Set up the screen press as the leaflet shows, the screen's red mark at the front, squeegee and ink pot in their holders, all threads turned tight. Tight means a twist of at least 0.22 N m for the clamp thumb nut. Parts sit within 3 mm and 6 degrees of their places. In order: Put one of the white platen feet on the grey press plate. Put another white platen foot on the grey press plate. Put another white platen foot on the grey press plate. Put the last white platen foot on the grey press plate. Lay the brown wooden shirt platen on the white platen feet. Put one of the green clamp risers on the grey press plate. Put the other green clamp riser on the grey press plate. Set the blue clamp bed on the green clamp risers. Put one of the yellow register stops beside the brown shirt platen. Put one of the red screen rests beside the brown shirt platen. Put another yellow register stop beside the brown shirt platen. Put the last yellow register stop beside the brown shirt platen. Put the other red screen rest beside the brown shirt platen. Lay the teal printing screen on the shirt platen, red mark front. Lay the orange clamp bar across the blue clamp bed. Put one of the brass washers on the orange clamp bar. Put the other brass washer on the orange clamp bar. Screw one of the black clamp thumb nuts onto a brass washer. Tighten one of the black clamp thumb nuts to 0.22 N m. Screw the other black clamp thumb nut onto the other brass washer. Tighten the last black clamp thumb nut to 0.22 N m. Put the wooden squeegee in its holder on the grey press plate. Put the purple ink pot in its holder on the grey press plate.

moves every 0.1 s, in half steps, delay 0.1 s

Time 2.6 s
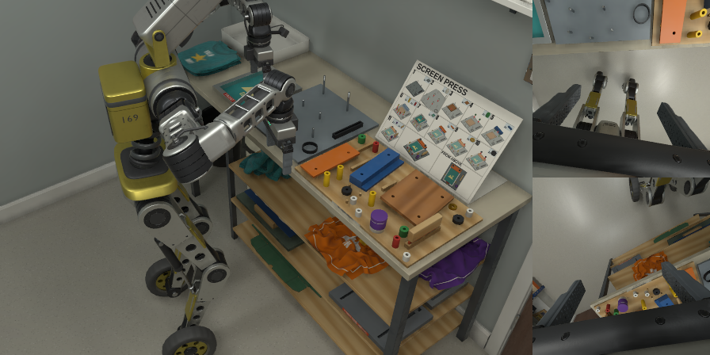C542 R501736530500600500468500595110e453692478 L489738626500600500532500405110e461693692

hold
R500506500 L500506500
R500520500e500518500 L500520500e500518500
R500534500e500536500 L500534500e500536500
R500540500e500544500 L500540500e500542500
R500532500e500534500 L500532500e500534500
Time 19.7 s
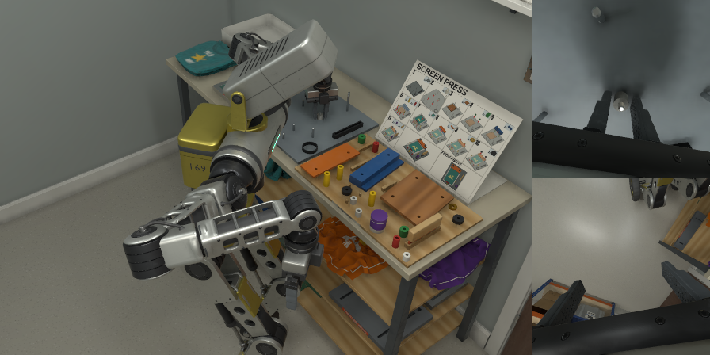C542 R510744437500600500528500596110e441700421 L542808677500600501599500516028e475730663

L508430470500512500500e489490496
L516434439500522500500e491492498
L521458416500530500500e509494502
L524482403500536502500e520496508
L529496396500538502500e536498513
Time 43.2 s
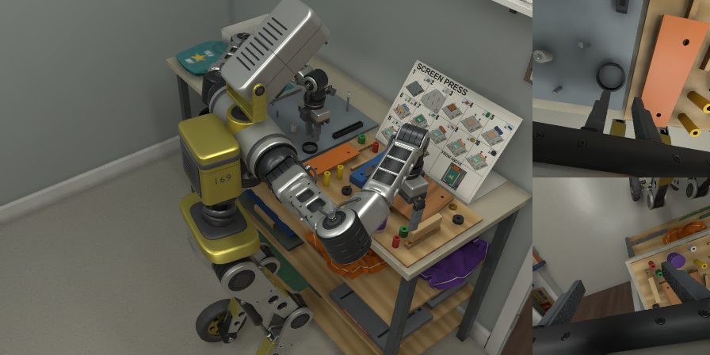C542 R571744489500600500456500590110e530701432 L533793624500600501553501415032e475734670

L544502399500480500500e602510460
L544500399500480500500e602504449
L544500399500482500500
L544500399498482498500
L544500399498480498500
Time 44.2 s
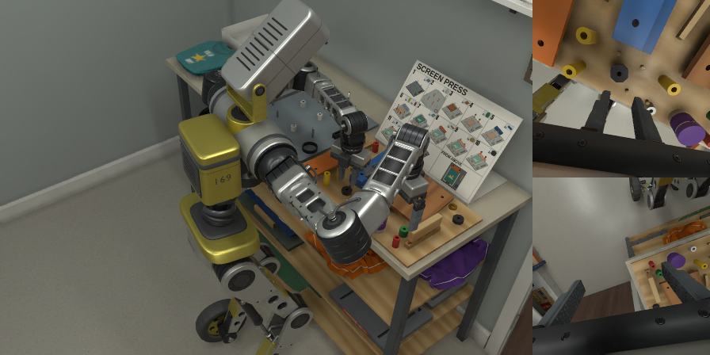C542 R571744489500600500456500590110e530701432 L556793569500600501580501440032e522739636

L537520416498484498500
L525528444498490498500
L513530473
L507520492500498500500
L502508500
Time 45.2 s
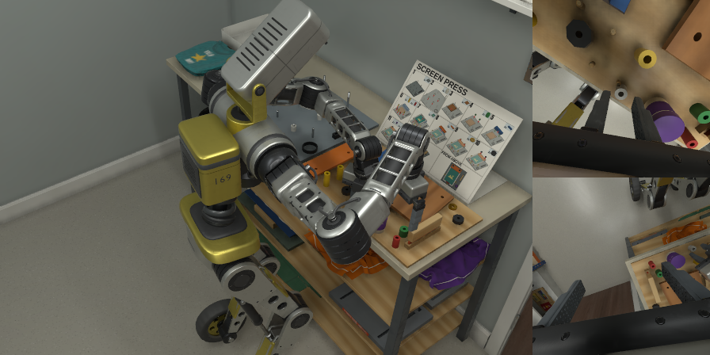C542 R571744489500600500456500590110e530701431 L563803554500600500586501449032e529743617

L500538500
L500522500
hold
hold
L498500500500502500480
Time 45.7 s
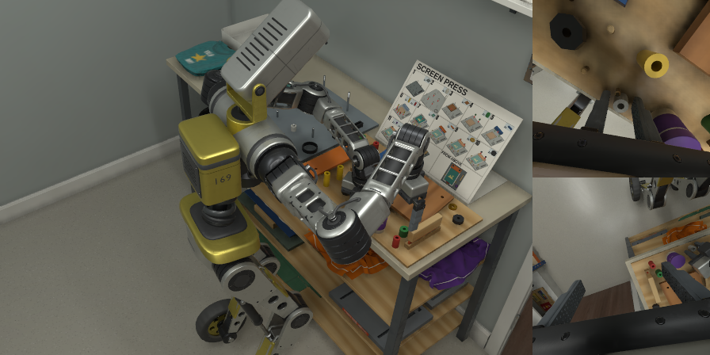C542 R571744489500600500456500590110e530701431 L563810554500600500586500449032e528747617

hold
hold
hold
L502494500
L500468502500498500504
L497438507
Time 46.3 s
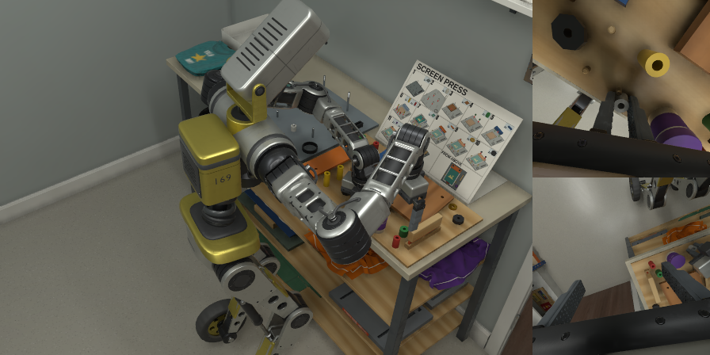C542 R571744489500600500456500590110e530701431 L563809554500600500585500448019e528747617

L488422529
L475426555
L462448578500496500500
L454474592
L452492600500496502500
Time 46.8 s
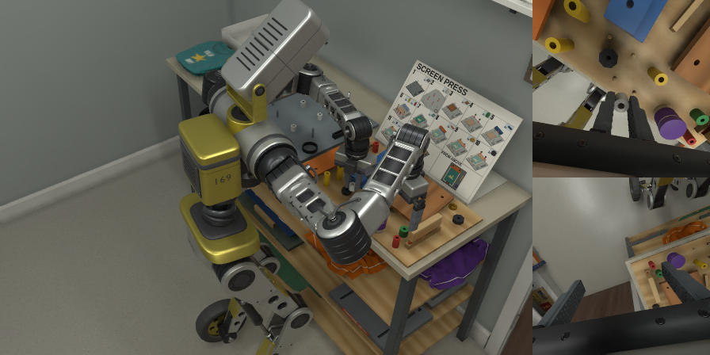C542 R571744489500600500456500590110e530701431 L558793564501600500586499449019e526738629

L453498602500496502500e435508588
L450500601500496502500e426506585
L450502601500496502500
L452502600500496502500
L453502602500496502500
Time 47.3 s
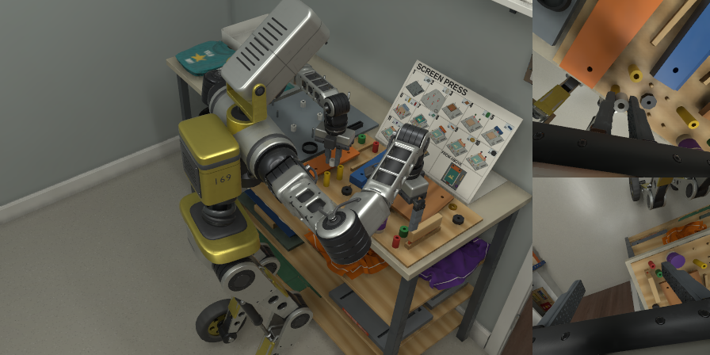C542 R571744489500600500456500590110e530701431 L544791594501600500588499453019e508738653

L453502602500496502500
L452500600500496500500
L452500598500496500500
L450500601500496502500
L452500600502496502500
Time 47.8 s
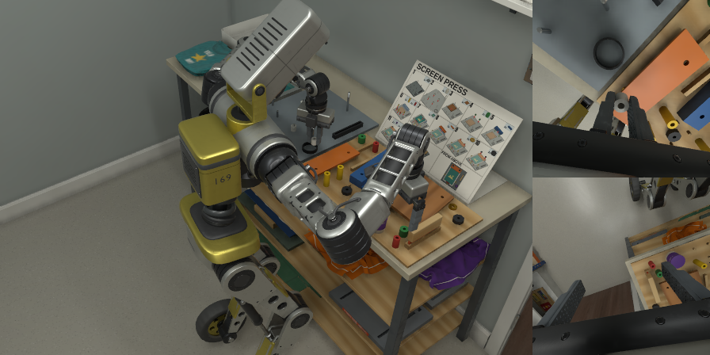C542 R571744489500600500456500590110e530701431 L531791621501600499590499456019e480736669

L454500600502496500500
L452502600500496500500
L453502602500496500500
L452500600500496500500
L452500600502496502500
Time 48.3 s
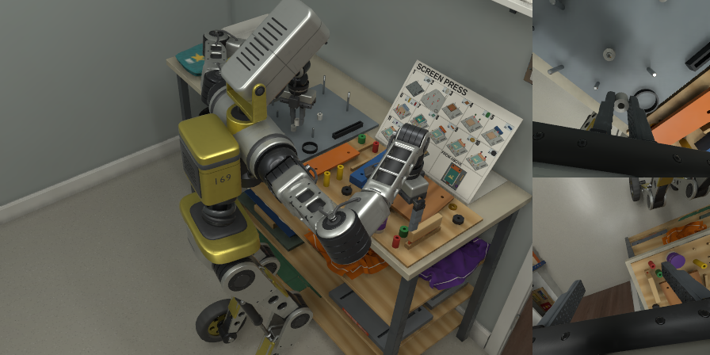C542 R571744489500600500456500590110e530701431 L519792648501600499591499460019e452732672

L452500600502496502500
L452502600500496500500
L455510596500496500500
L461518584502496500500
L473526557
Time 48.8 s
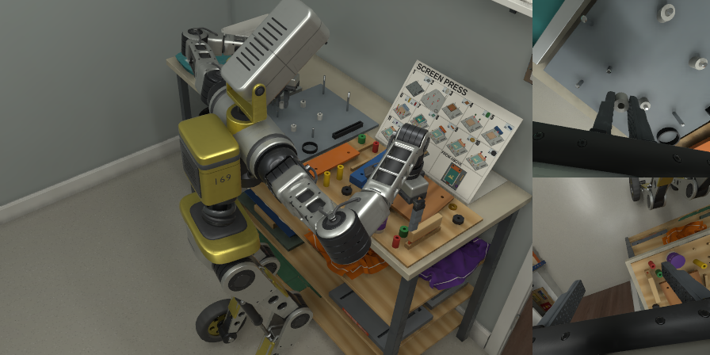C542 R571744489500600500456500590110e530701431 L506793675501600500593499463019e436728669

L486528530
L494520511
hold
hold
hold
hold
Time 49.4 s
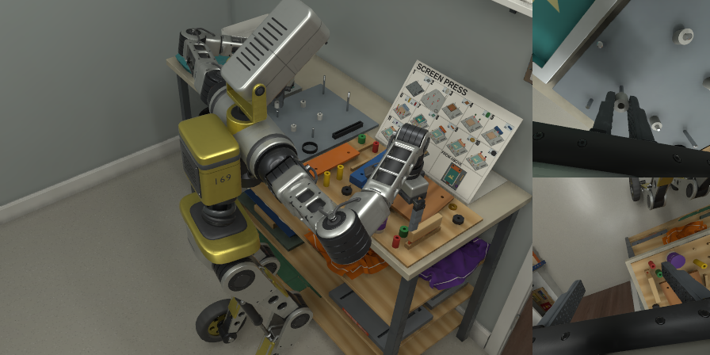C542 R571744489500600500456500590110e530701431 L503798681501600500593500464019e433728668

hold
L502498500
hold
L502500500
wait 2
L498508498
L498516498
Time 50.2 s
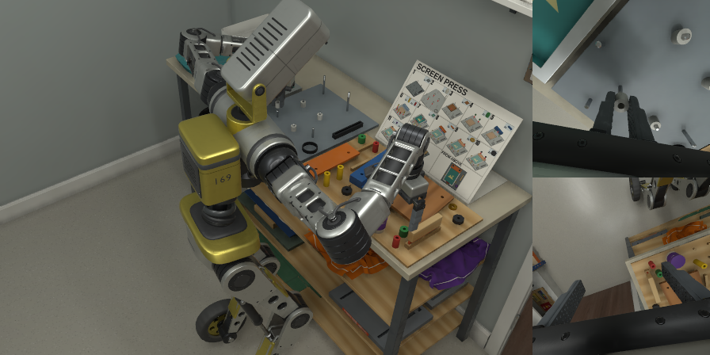C542 R571744489500600500456500590110e530701431 L504798680501600500593500464019e434728668

L498520498
L500518500
L500516500
L500514500
hold
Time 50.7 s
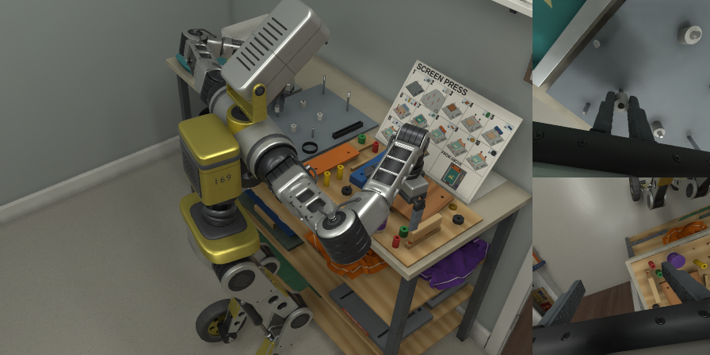C542 R571744489500600500456500590110e530701431 L503802680501600500593500464019e434729668

L500504500
hold
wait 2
R502500500500502500500
R504502501502508502500
R511504502506516501500e505514497
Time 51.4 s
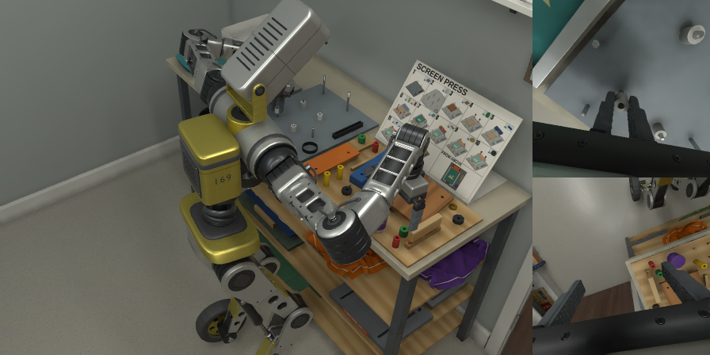C542 R571744489500600500457500590110e530701432 L503803680501600500593500464019e435729668

R517506502511522502500e509526494
R521508502513530503500e511532494
R526512505513538505500e515536495
R530516508516546509500e522542497
R537520510517552513500e526548498
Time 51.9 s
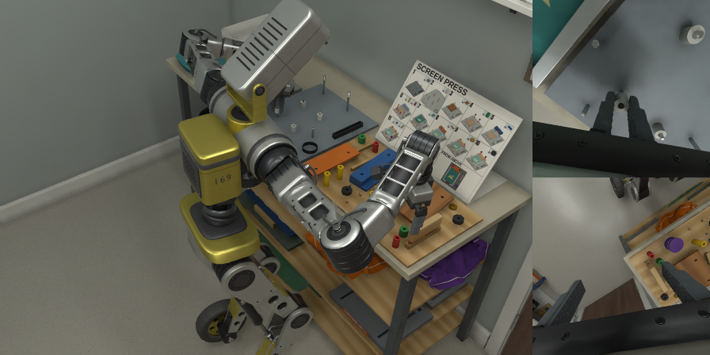C542 R576746490498600510479490597110e533707430 L503803680501600500593500464019e435729668

R542522513517556515500e531552503
R543526519516558519500e537554508
R547530527515562521500e539552512
R548536533512564526500e545554521
R550538540508564529500e551552528 Le500500500
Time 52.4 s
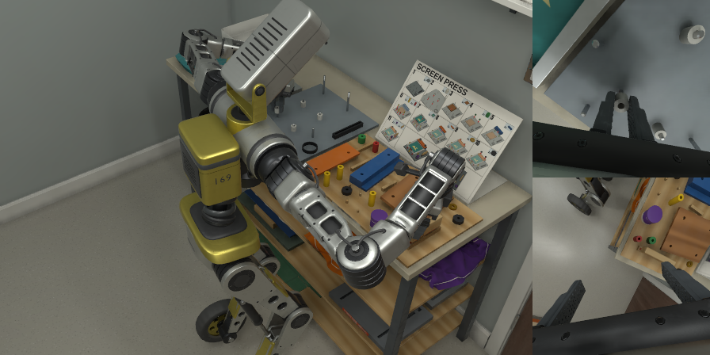C542 R587752495493596528533476591110e542721432 L503803680501600500593500464019e435729668

R549540549505564532500e557546535
R547536557501564533500e556536541
R545538564497564533500e558532549
R543536568491562535500e559524557 L500498500
R542534573484560532500e561518567
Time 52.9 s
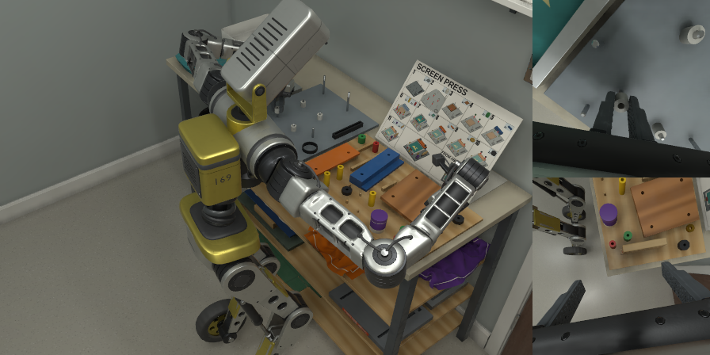C542 R600763508485591537584492554110e557733442 L503803680501600500593500464019e434730668

R538528574480560529500e558506569
R534522572476558524500e552494569
R534516570475556518500e548486571
R533512567472556512500e542480571
R532508561471554508500e537476568 Le500496502
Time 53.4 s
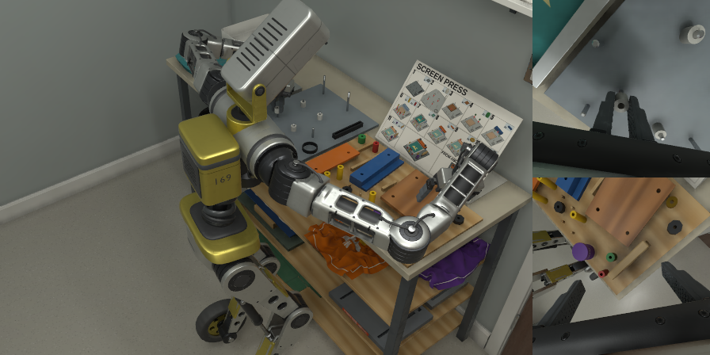C542 R610770527480593530598521502110e572734461 L503803680501600500593500464019e434730668

R530502553472552504500e528472565
R529496547473548500500e524468564
R527492539474546495500e519468557
R526488533477542491500e513468550 Le502498500
R524486527481538490500e510468547
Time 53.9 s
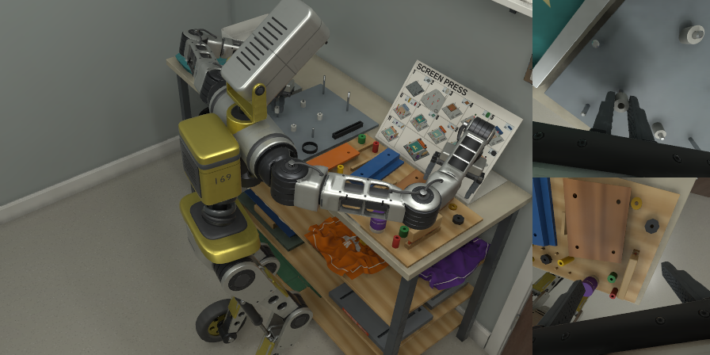C542 R618770541487598513586518452110e580726479 L503803680501600500593500464019e435729668

R523484522485532489500e506472540
R518484517488528490500e502478530
R515486513490522492500e499480523
R512490510492514493500
R507494505497508495500
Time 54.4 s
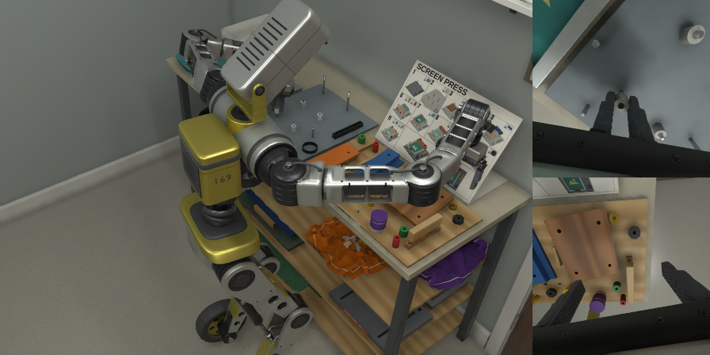C542 R624766547498600502570503428110e581719489 L503803680501600500593500464019e434729668

hold
hold
hold
hold
R498530502508500498460 L500514500
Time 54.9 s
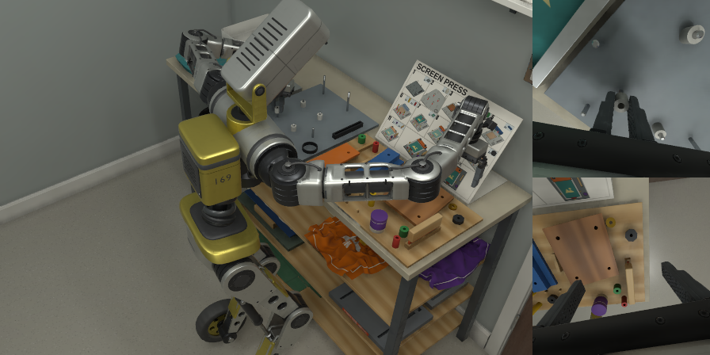C542 R625765547500600500567500426110e581718490 L503803680501600500593500464019e434729668

R501562504516500497460 L500526500
R501588504521500493460 L500530500
R502596508525500493460 L500524500
R502598508527502492460
R501588506525500493466 L500504498500500500510
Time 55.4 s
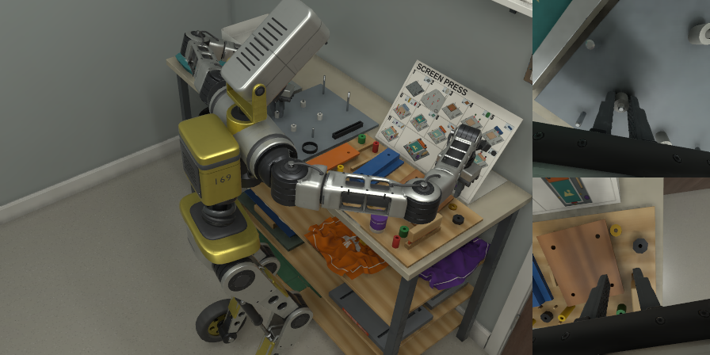C542 R625784549505598517567509426023e580727482 L503809680501600500593500464019e436731669

R501566504519500494500 L500502500500500500509
R500544502512500497500 L500496500
R500522502506500499500 L500470500
L502440498500498500500
L515418484500486500500
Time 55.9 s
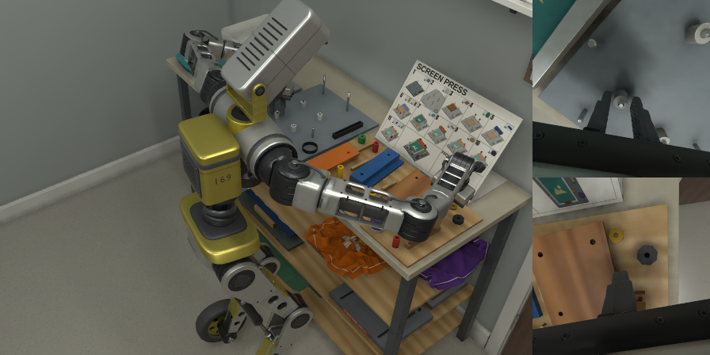C542 R625798550509595529567516428000e578736476 L503805680500600500593500464028e435730668

L532416467502474500472
L552438448504458499500
L565466433505446497500
L573488423505440497500
L575496420505438495500
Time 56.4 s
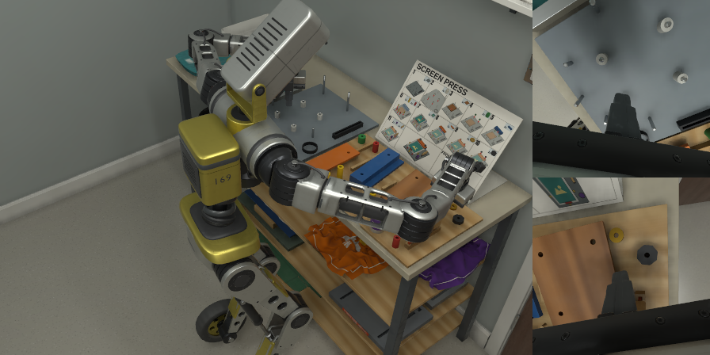C542 R625798549509595529567516428000e578736476 L515789668502600504600499498000e441730670

L575500420505438495500e590522509
L575500420505438493500e595516504
L575500422504436491500
L575500422504436491500
L575500420504438491500
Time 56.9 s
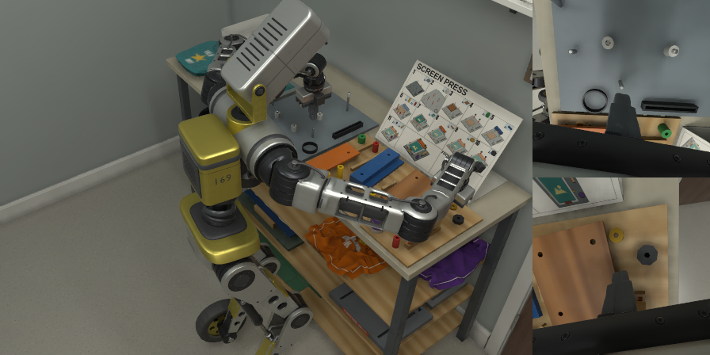C542 R625798549509595529567516428000e578736476 L535789646503599510585492552000e465736672

L575500420504438491500
L575500422504438489500
L575500420503438487500
L573500421503438487500
L575500420503438487500e593498439
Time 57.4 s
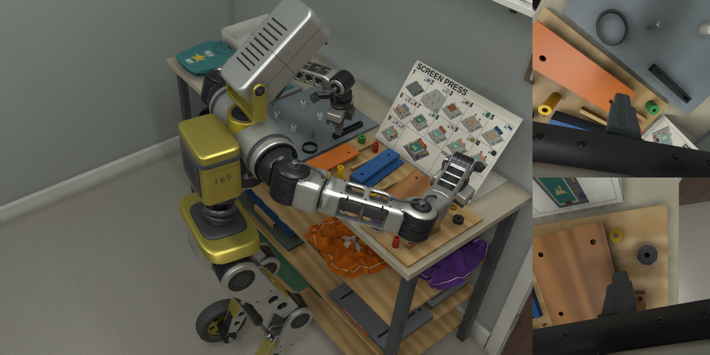C542 R625798549509595529567516428000e578736476 L555789625505599516542483589000e494742662

L575500422503438485500e592486431
L575498422503438485500
L573498421502440483500
L575500420502440483500
L575500422502440483500
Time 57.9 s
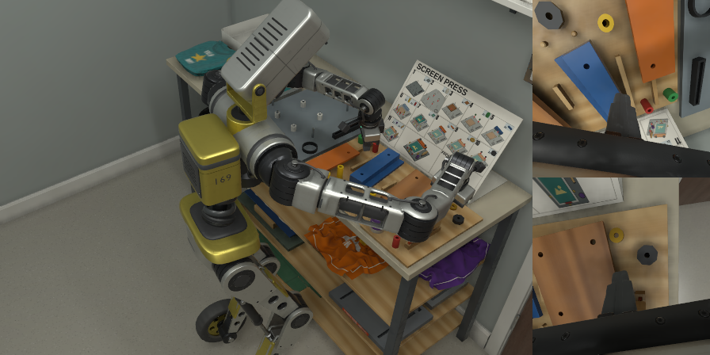C542 R625798549509595529567516428000e578736476 L575789604507597523485479597000e517741643

L573500423502440481500
L570500426502444481500
L565502433502450481500
L547510453501464485500
L525516474500480492500
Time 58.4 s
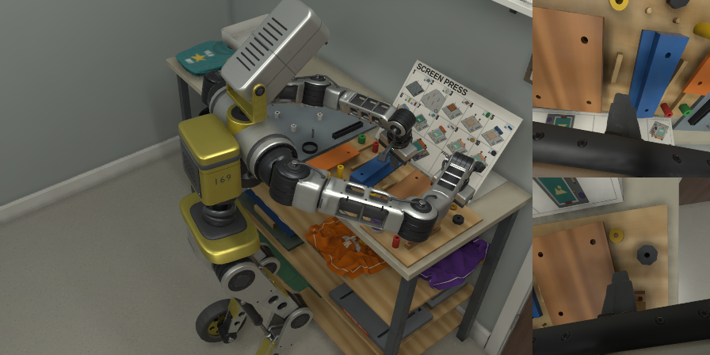C542 R625798549509595529567516428000e578736476 L593789584508595529438483576000e531740614

L511512494499492496500
L504504499
hold
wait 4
L498502500
hold
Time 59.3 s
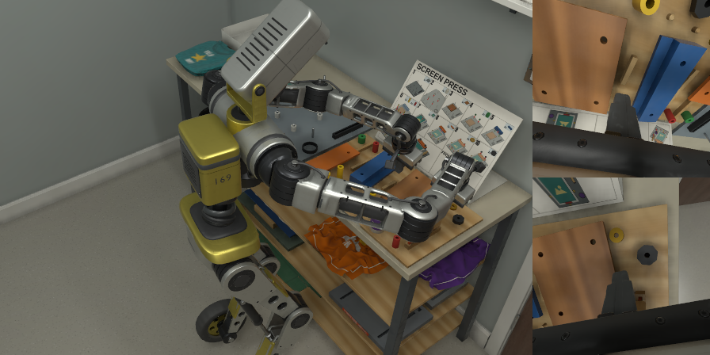C542 R625798549509595529567516428000e578736476 L595791582509595529433485572000e532740608

L500500500
hold
R500504500 L500502500
R497522503 L498520502
R495540507 L497540505502500500500
R495546507 L497548507
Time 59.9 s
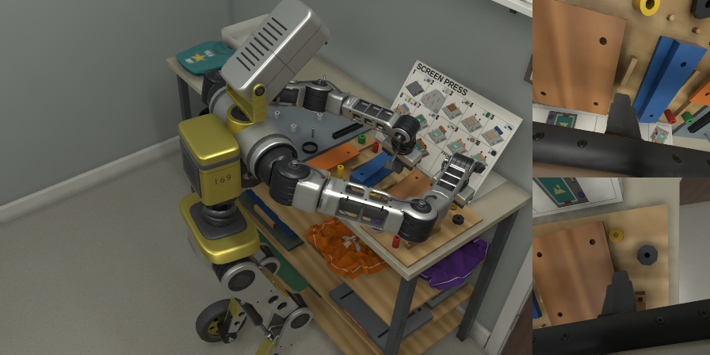C542 R625799550509595529567516428000e578736476 L595793582509595529433485572000e531741608

R497540505 L497542505
R497534505 L497534505
R497526505 L498526502
R495514505 L504516499
R493502508 L507506492
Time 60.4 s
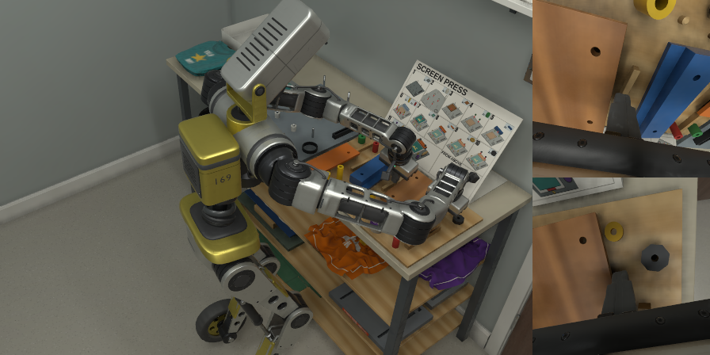C542 R624809551508595529567516428000e578741478 L594803584509595530433484572000e530746608

R492496510 L508502490
R492496510 L508502490
R492498510502500500500
R492494510502498500500 L506498490497500497500
R492470510495498495500 L504484491490500492500
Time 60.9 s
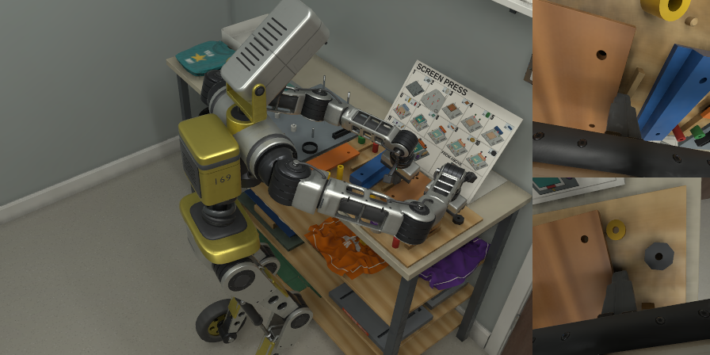C542 R623810552510596528567514427000e578741479 L596804583508595531432483572000e531745605

R491444514488500490500 L503470495481502488500
R480436531486502491500 L497464515481506486500
R469448548488508492500e512466534 L492470537483512487500
R457468567493512495500e513474552 L486482560486516491500
R451482578498516498500e511486559 L483490571490520494500
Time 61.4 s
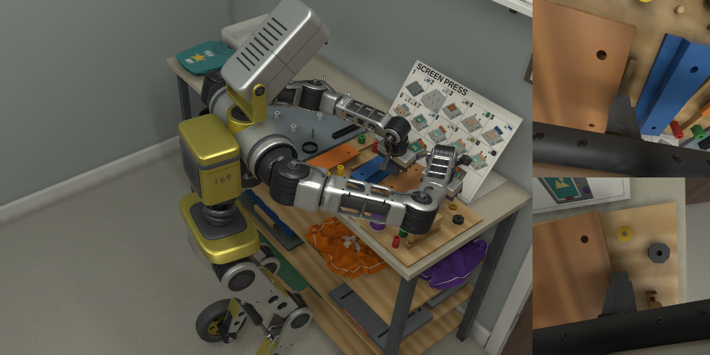C542 R621799556518597516565501424000e580734482 L594798588516597520434495575000e528746620

R456492571502514502500e507498552 L484494561495518497500
R464494553504510501500e501504535 L490494541496512499500
R478496531e500502520 L497494515496508499500e488498519
Le495506505
hold
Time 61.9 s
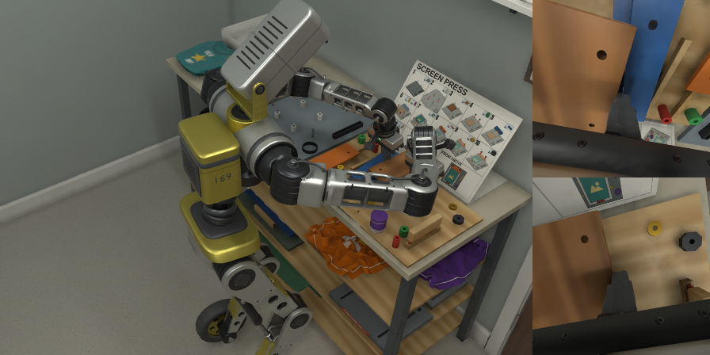C542 R614796568521597512555498417000e582732493 L590797603520597515443499582000e520746636

R492496510
hold
hold
L504496489
B500500508
